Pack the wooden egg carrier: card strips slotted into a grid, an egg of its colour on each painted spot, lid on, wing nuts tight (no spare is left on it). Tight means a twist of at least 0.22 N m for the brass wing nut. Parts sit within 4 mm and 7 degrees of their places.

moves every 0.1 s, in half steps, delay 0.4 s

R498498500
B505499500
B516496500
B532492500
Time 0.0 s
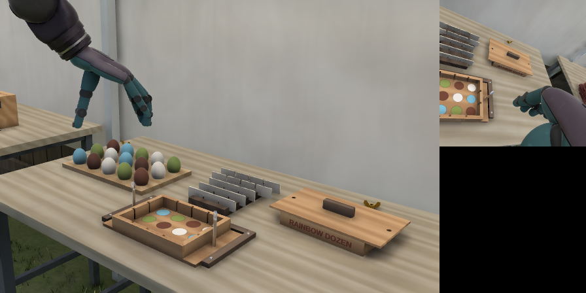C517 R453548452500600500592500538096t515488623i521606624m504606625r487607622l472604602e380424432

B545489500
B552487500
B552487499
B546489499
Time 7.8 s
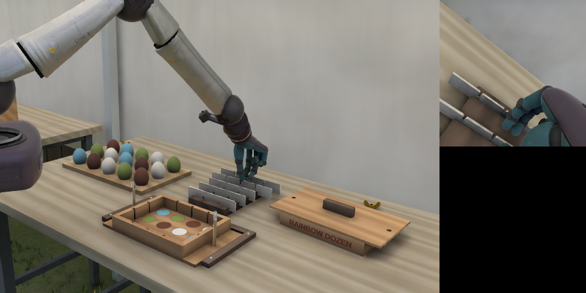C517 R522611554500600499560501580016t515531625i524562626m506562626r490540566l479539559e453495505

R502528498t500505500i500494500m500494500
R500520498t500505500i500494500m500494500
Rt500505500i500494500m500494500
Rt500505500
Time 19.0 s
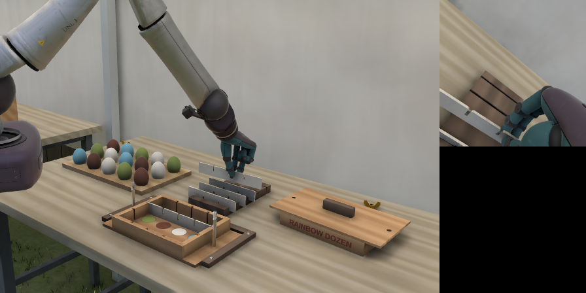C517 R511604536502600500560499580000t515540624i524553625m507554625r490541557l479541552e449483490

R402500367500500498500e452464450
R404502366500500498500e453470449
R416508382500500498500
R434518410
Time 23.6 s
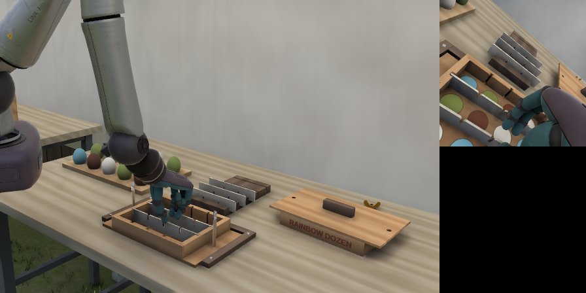C517 R476611489504600505561493579015t515532624i524562625m506562625r490540561l479539555e444476460

R569496630495500503500r500500502l501500502e527526547
R565500621r500500502e533532536
R553508597496500501500r500500502e534536525
R536514568l500500501e532534522
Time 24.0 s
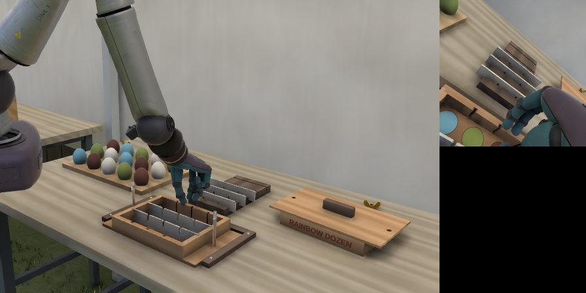C517 R486608507502600503561496579016t515531624i524562625m506563625r490540563l478539557e443475469

R519512537e520524516
R507506515500500500500e510512508
Re503506503
hold
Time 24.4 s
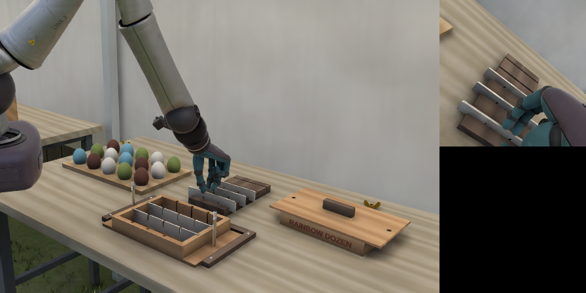C517 R496609526500600500561500580016t515531624i524562625m506563625r490540566l479539559e448479476

hold
hold
R500510498
R500522498t500503500i500496500m500495500
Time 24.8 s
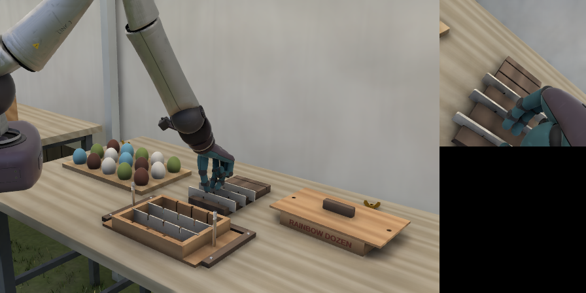C517 R498610529500600500561500580016t515531624i524562625m506563625r490540566l479539559e450482477

R500532500
R500532498t500503500i500495500m500495500
R500522498t499503500i500495500m500495500
Rt499503500i500495500m500495500
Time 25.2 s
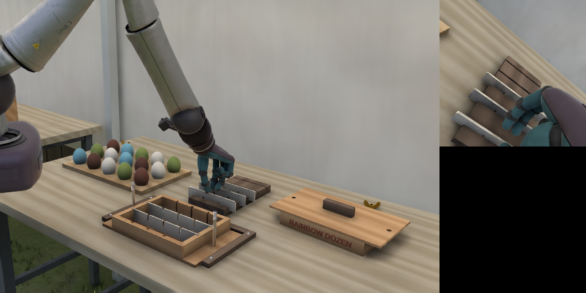C517 R498611529500600500560500580016t515532624i524562625m506562625r490540566l479539559e450482478

Rt500503500i500495500m500495500
Rt500503500i500495500m500496500
Rm500497500
Rt501504499i499498499m500498499r500500499
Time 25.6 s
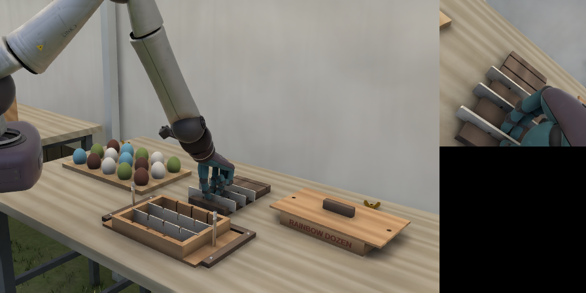C517 R498616529500600500560500580006t515535624i524556625m506556625r490540566l479539559e452485482

R498490498t501510496i498497497m499496497r500500497l500500498
R498474498t502514494i498495497m499495496l501500497
R498460498500504500500r500500497
R497454495502512500500t501512496i498494498m500493497r500500497l501501497
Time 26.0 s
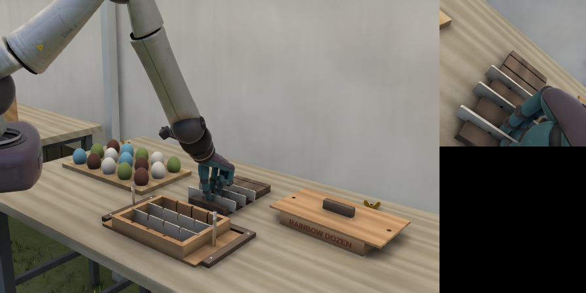C517 R498616529500600500560500580001t515536624i525552626m507552626r490540566l479539559e453486482

R493460485502528500500i498493498r500500497
R487466472500544498500r500500497l500500498
R482474455499560496500m499494497r500500497l500500498e423460622
R479480435499572496500e410472646
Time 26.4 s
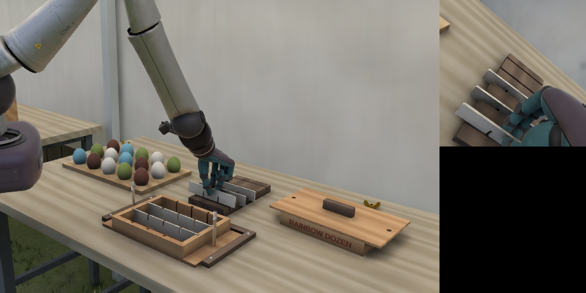C517 R498613529500600500561500579000t515539623i524552625m506552625r490540563l479539557e451483480

R477484419499580494500r500501497l500501498e406490655
R475486409499584494500e405508651
R475488407496586493500e409524642
R472492406497586495500r499501499l500501499e414540635
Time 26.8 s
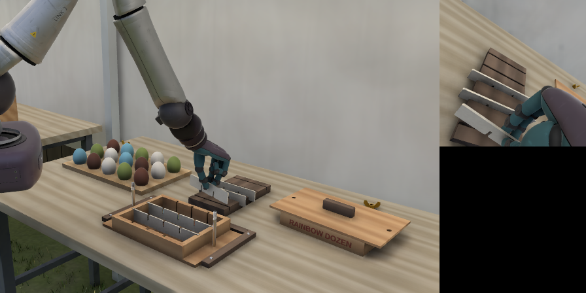C517 R496607524500600500580500560000t515538623i523552625m507552625r490540559l479540554e442476491

R472494406495586495500e418552625
R472494406495586495500e426558609
R476496411495584495500r500502499l500501499e444556587
R477500417495580497500
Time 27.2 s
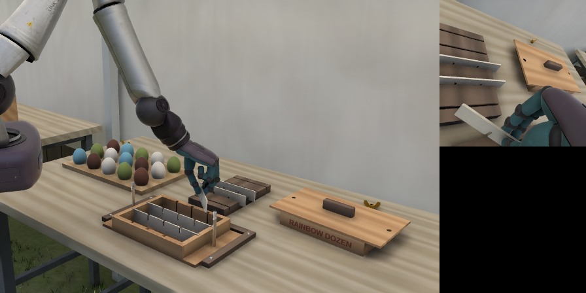C517 R492605512502600499597498522000t515538623i523552625m507552625r490541557l479540552e427476515

R481508435496568499500
R485512454496552499500
R492512475496532499500
hold
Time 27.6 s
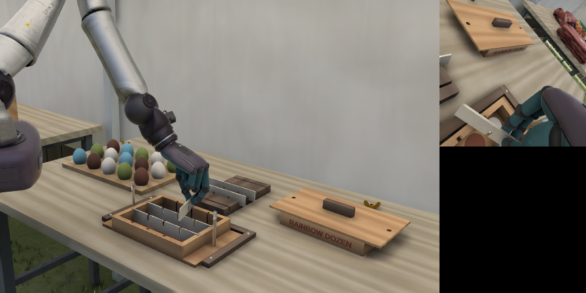C517 R487605495503600495594495467000t515538623i523552625m507552625r490542556l478542551e415484533

R499504494498506500500
hold
hold
hold
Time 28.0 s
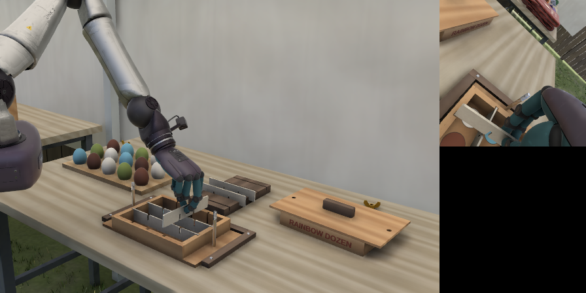C517 R485606488502600493582494443000t515538623i523552625m507552625r490543556l478542551e413490538

R499502496497498495500
R501504496494498491500
R499506496
R499508496497498495500
R499512496
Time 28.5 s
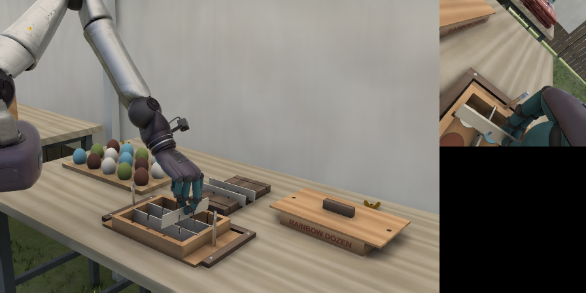C517 R485607487502600492580494441000t515538623i523552625m507552625r490543556l478542551e413490539

R500514498
R502514500
R502514502
R502514500503500497500
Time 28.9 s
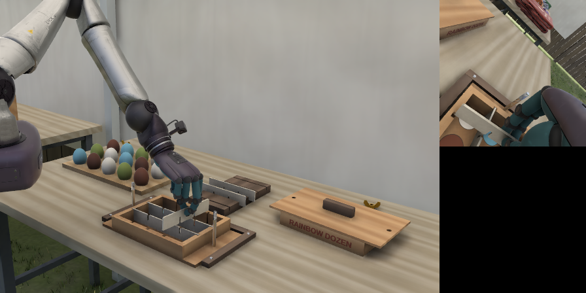C517 R486608487506599489581489442000t515538623i523552625m507552625r490543556l478542551e411496544

R500516498505500497500e501526514
R497520497507500496500
R497524497507500496500t501512496i499495498
R497528497
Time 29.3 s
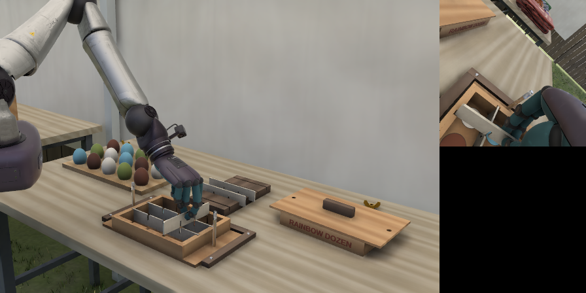C517 R486610487507599489581488442000t515538623i523552625m507552625r490543556l478542551e411499546

R497528497
R497520497
hold
hold
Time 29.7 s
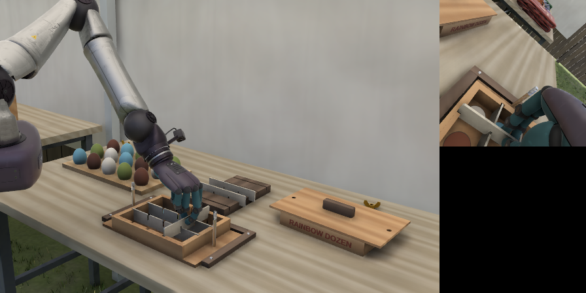C517 R486613487508599492581488442000t515538623i523552625m507552625r490543556l478542551e412504548

hold
hold
R500500498
Rt500506498i499497499m499497498
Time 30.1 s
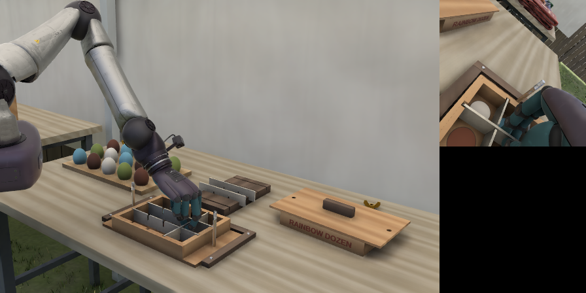C517 R486617487509599493581489442000t515538624i524552625m507552625r490543556l478542551e412509550

R500498498t501500500i500500501m500499500e495506503
R500496498t500498500i500502500m500502500
R500496498t500496500i500505500m500504500
R500484498t500493500i500512500m500510499r500499502l500499501
R500468498500498500500t500492500i500510498m500509500r500496504l501497503e488474492
R501454504500488500500t500497500i500506499r500499505l501498506e475474498
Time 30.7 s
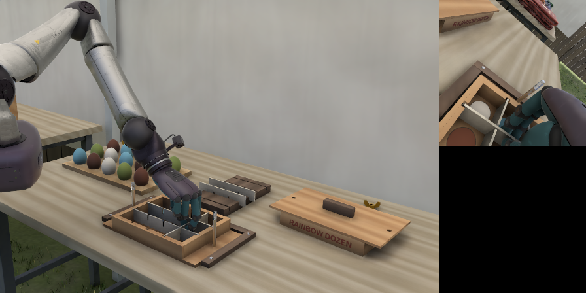C517 R486617487509599493581489442000t515537624i524553626m506553625r490543556l478542551e412509550

R506454515502470502500r500499503l501499504e467494510
R515464538503450503500r500501505l500500502e467518518
R525476564503432505500l500500502e474536522
R532484587501422506500t500501501e484542520
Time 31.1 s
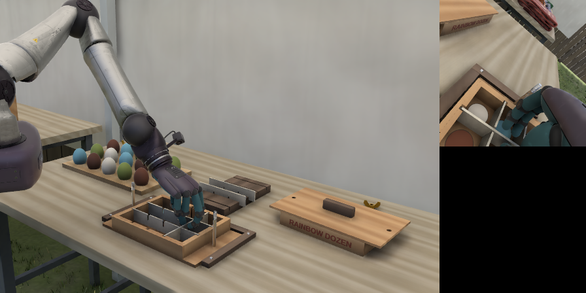C517 R486614487509599493581489443017t515530624i524562625m506562625r490541558l478540553e411508550

R537490600501416506500r500500502e499538515
R541496608501412506500l500500502e516528507
R541498610501412506500e534512494
R544498611501412506500r500499501e544504488
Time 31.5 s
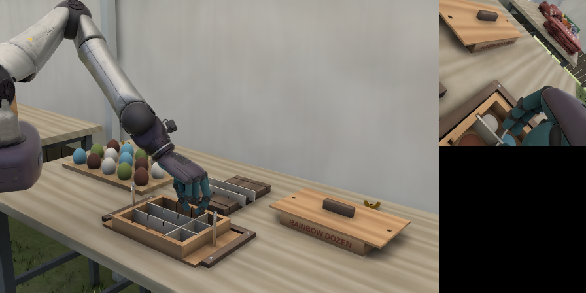C517 R489608495508600497595491469017t515531624i523563625m506563625r490541564l478540557e406509552

R544498611499412506500l501500501
R543500609499412504500
R540502604499414504500
R532508585499424504500
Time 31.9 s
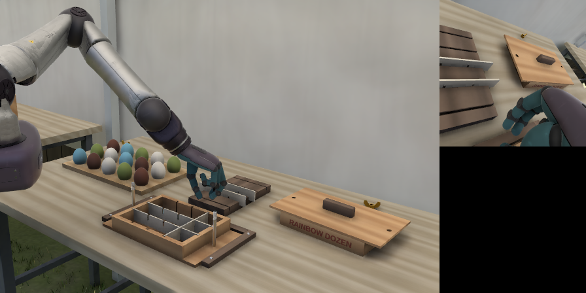C517 R496608513505600500598495519016t515532625i523563625m506563625r490541565l478540559e407514553

R522514559498442502500e544526488
R511514532500462502500e531524493
R505508513
hold
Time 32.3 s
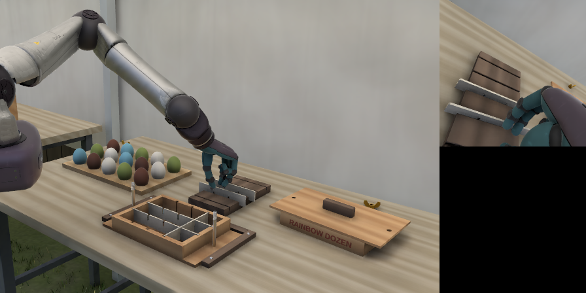C517 R503608532501600500576499565016t515532625i523563625m506563625r490540566l479540559e416515551

hold
hold
hold
hold
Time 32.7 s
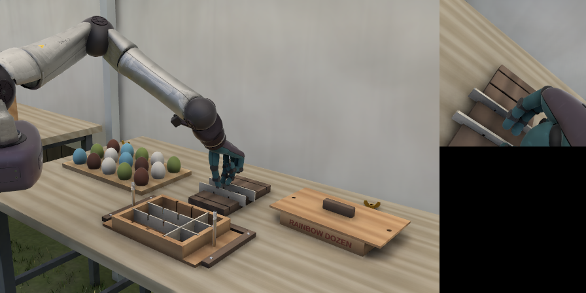C517 R505610538500600500561500579016t515532625i523563625m506563625r490540566l479540559e421518549

R501498496
hold
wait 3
R498510498
R498522498t500506500i500495500m500495500
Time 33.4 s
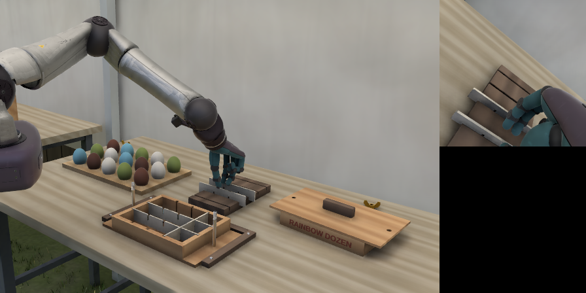C517 R505610538500600500560500580016t515532625i523563625m506563625r490540566l479540559e422519549

R498532498
R500530498t500506500i500495500m500495500
R500522498t500506500i500495500m500495500
Rt500506500i500495500m500495500
Ri500495500m500495500
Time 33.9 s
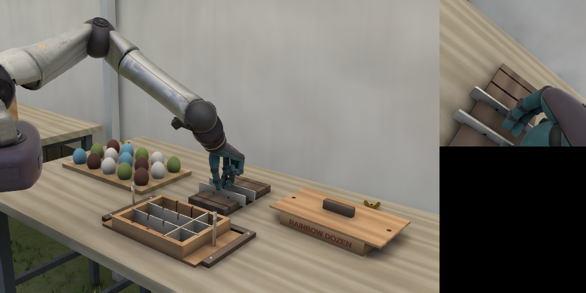C517 R505612538500600500560500580011t515534625i524560625m506560625r490540566l479540559e422519549

Rt500504499i500499500m500499500
Rt501509496i499497498m499498498r500500499l500500499
Rt502514494i499495497m499495496r500500497l500500497
R498490498t502517493i498493497m499494496
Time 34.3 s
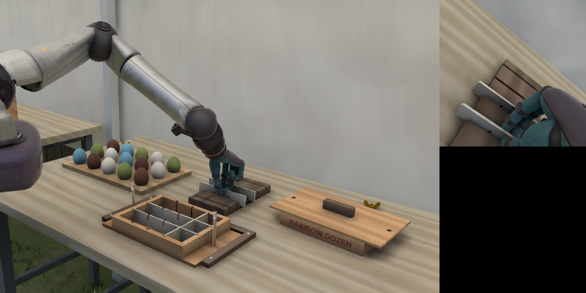C517 R505616538500600500560500580000t515539625i524555626m507555626r490540566l479540559e424522549

R500470498t502516494m500494497r500500497
R497454495500506500500t502515495r500500497l501501498e482474502
R493448489500518498500l501501498e467470508
R482454473500538498500r500500497l501501498e450468514
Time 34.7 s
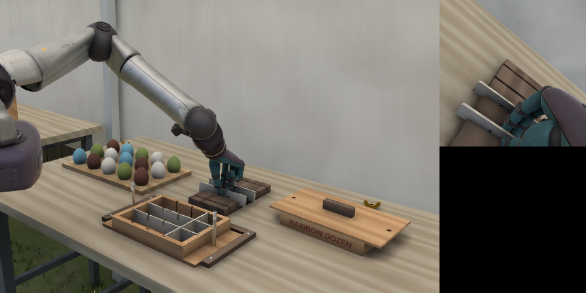C517 R505616538500600500560500580000t515541624i524554625m506554625r490540564l479540558e424522549

R466462450499560496500r500500497l500500498e434464515
R451474427501578496500e420464518
R438484409499588496500r500501497l500500498e415468515
R432490401499592496500
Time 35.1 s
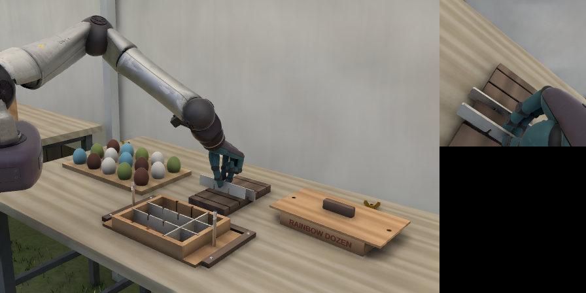C517 R505610538500600500563500578000t515541624i523555625m507555625r490540561l479540555e421518550

R429494397497592495500
R428494393497594495500t501514495r499501499l500501499
R426496394495594497500
R429498395495594497500
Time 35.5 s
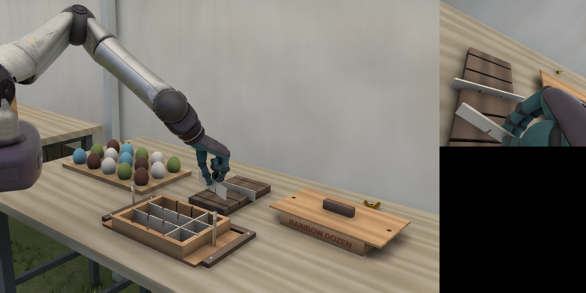C517 R497605526502600500591498540000t515542624i523555625m507555625r490541558l479541553e409512552

R434502400495590497500r500502499
R446506418495578497500
R462510443496562499500
R478512468496540501500e555440442
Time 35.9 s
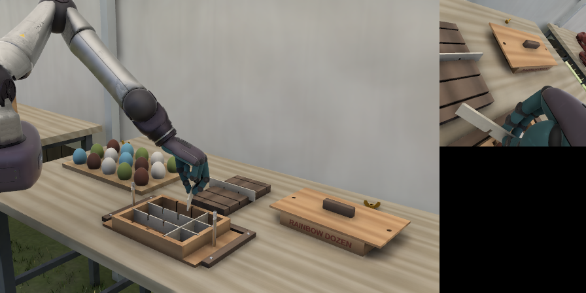C517 R485604508504600497599496487000t515541624i523555625m507555625r490542557l478542552e397505552

R491508486498522500500
R495504495
hold
hold
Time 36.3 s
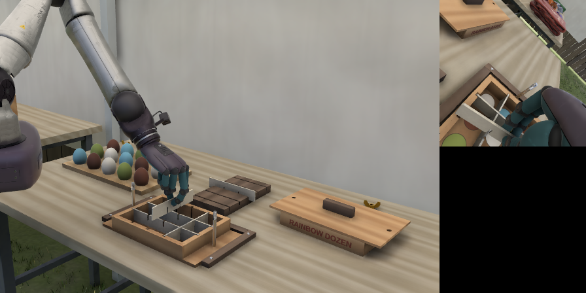C517 R476606495503600493584494446000t515541624i523555625m507555625r490543556l478542551e402489542

hold
hold
hold
R498506498
R498512498500502498500
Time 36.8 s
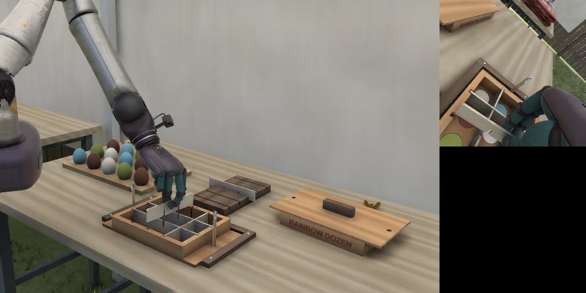C517 R475607494502600492580494441000t515541624i523555625m507555625r490543556l478542551e405485538

R498516500
R500516500
R500514500
R502512500
R500514500503500497500
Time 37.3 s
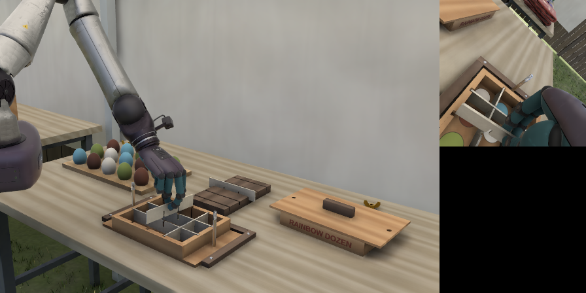C517 R475608494502600492580494440000t515541624i523555625m507555625r490543556l478542551e405487539

R500516498505500497500
R497522497507500494500
R497524497507500494500
R497528495
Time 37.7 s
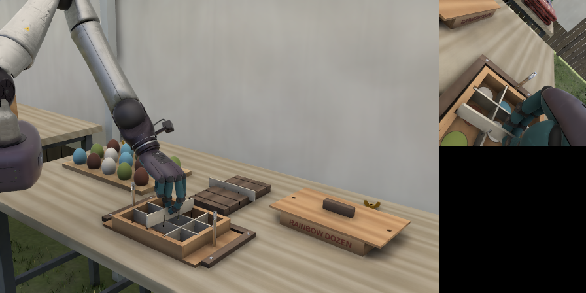C517 R475610495503600492580493440000t515541624i523555625m507555625r490543556l478542551e405491542

R499526496
R499518496
hold
hold
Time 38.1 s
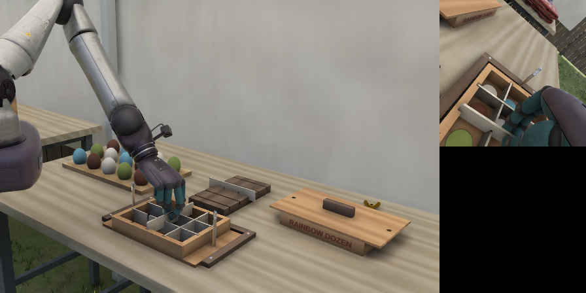C517 R475614495506600495579493440000t515541624i523555625m507555625r490543556l478542551e402500549

hold
Rt501511496i499495498m499495498
R500498498t500504499i500498499m500498499
R500496498t500499500i500501500m500501500
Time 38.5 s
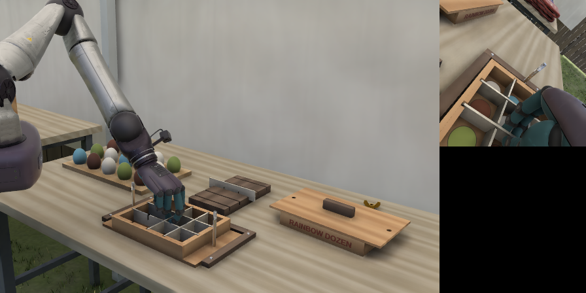C517 R475617495506600496579493440000t515541624i523555625m507555625r490543556l478542551e400507552

R500492498t500497500i500503500m500503500
R500476498500498500500t500495500i500505500m500505500
R500460500500492500500t500490499i500508500m500508500r500498504l500499502
R509452512500478502500t500492500i500505500m500505500r500499503l501497503
R521458528502460502500t500495500m500502500r500498507l501498505
R542468556502440502500r500500504l500499503e458556532
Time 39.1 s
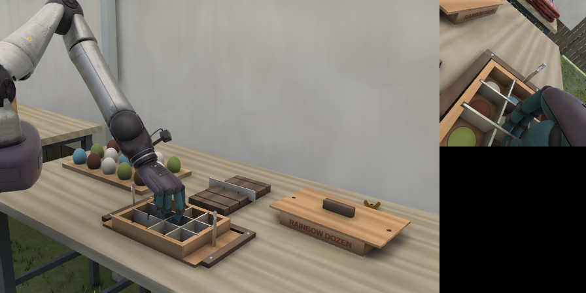C517 R475617495506600496579493440002t515539625i523556625m506556625r490543556l478542551e401506552

R558480581501424504500t501500500r500500504l500500502
R570488599501416504500r500500502l500500502
R575494606501412504500r500500502l501499502
R578498609501412504500r500500502l500500502
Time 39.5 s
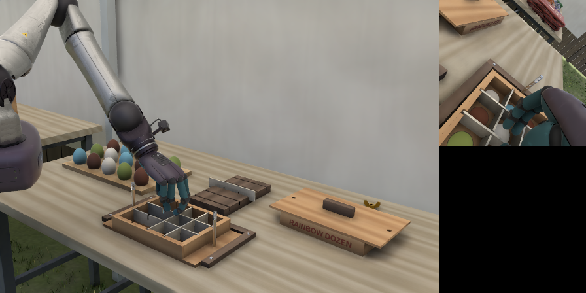C517 R477610497506600497586494449017t514531624i523563625m506563625r490541560l479539555e397502551

R579498611500410502500l500500502
R579498611500412502500r500499501
R578500609500412502500r500499501
R577502605501414504500
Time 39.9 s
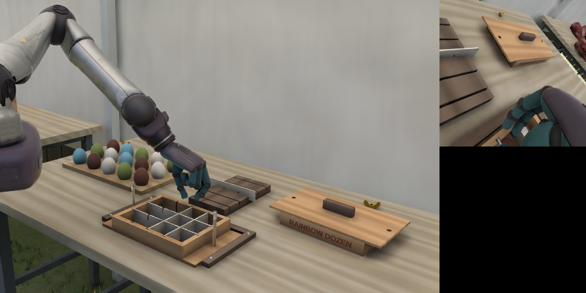C517 R488608512504600499600496492017t515531624i523563625m506562625r490541564l478539558e396514556

R572504598500416502500e587534478
R554510576500432502500
R534516550500448500500
R517514523500470500500
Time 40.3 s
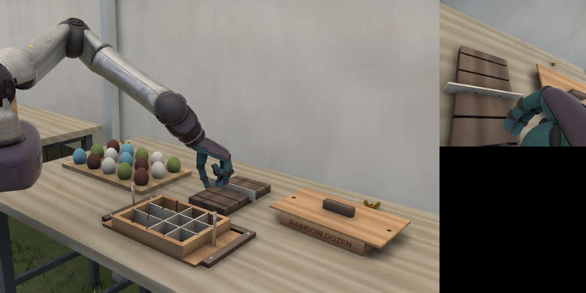C517 R499608529502600500593498537017t515531624i523563625m506562625r490541566l478539559e406521556

hold
R502500502
hold
hold
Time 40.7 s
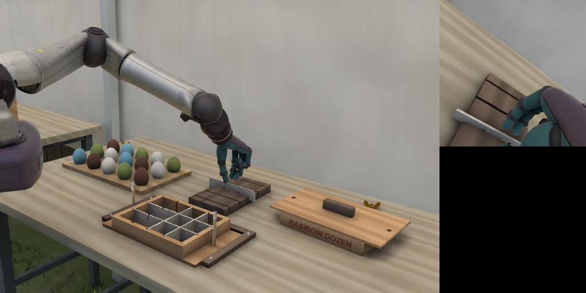C517 R511609546500600499565500576017t515531624i523563625m506562625r490540566l478539560e419526552

hold
R500510498
R500522498t500505500i500495500m500495500
R500532498
R500530498t500505500i500495500m500495500
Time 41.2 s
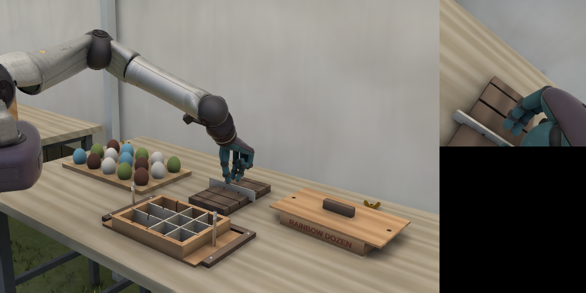C517 R512610547500600499560500580017t515531624i523563625m506562625r490540566l478539560e421527551

R500522498t500505500i500495500m500495500
Rt500505500i500495500m500495500
Rt500505500i500495500m500495500
Rt500502500m500498500
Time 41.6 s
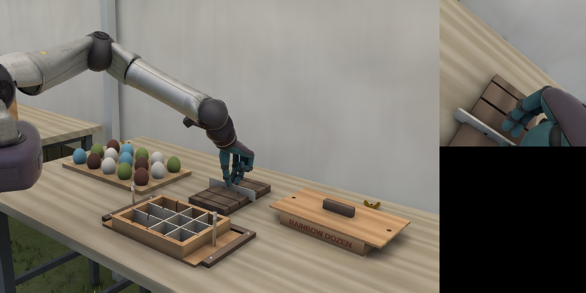C517 R512613547500600500560500580010t515534625i523559625m506559625r490540566l478539560e422529551

Rt500506498i499498499m500498499r500500499l501500499
Rt501512495i499496497m499496497r500500497l501500497
R500490498t501515494i499494497m499494496
R500470498r500500497e494490501
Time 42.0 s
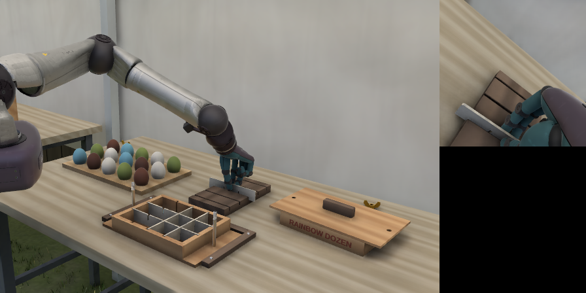C517 R512616547500600500560500580001t515538625i524554626m507554626r490540566l478539560e422530551

R495454495502506500500i498493498m500493497r500500497l501501497e486478503
R489446488502520500500e469470509
R471452472500538500500r500500497e444464517
R445462447500560498500r500500497l500500498e415460524
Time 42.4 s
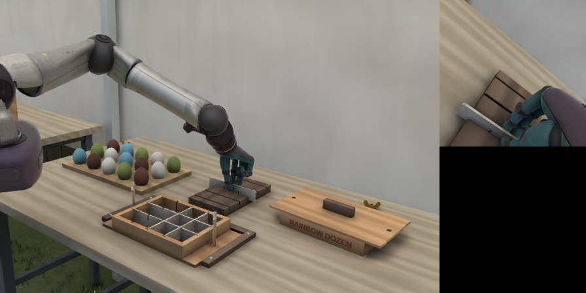C517 R512616547500600500560500580000t515540624i524554625m506554625r490540564l479539558e422530551

R421474424499578496500e389462527
R403484407499588494500r500501497l500500498e376466524
R396490396499590494500e376466516
R393494393497592495500e382458504
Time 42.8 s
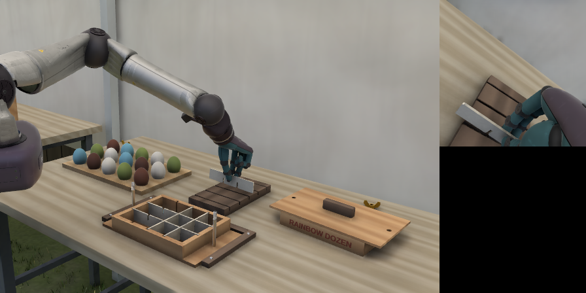C517 R511609546500600500565500576000t515540624i523553625m507553625r490540561l479540555e418525553

R391496392497592497500r499501499l500501499e397440491
R392496393495594497500e423408470
R402496403496584499500e463380453
R423500421494566499500r500502499l500501499e515358431
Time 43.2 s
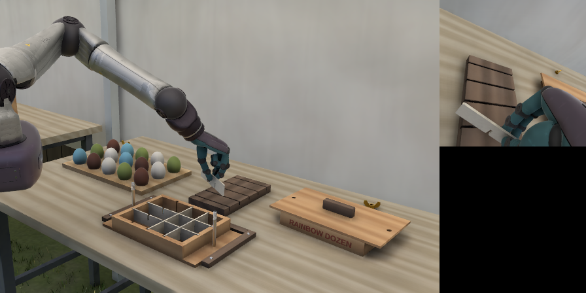C517 R496605532503600499594498534000t515540624i523553625m507553625r490541557l479540552e399519557

R444502443496548499500e573336397
R458500458497540497500
R463496463499536496500
R465502463498536498500
